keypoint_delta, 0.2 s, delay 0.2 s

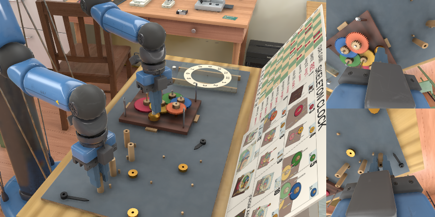R -157 633 630, 0 100 0, -62 0 -79, 15. L -22 606 901, 4 100 -8, -85 -1 -53, 0. Base. Camera 685, 0 56 83, 100 0 0

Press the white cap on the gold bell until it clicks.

R500501500491499488510499512 L500516500500500501500500501 B500500500
